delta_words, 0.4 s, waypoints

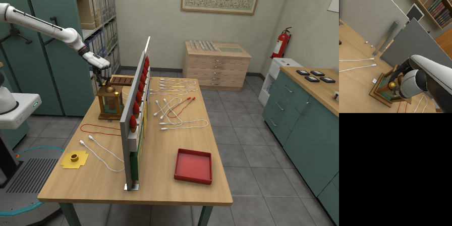R -374 560 1097, 1 100 -9, 100 -1 1, 2, tips 7 49 178, 35 81 179, 9 63 99, -14 58 88, -31 57 79. Base. Camera 753, 3 57 82, 100 -6 0

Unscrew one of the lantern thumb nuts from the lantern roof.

R near 1 tipaway 0 close 1t494500500i505502500m500500500r500500501l500500500 B500500500
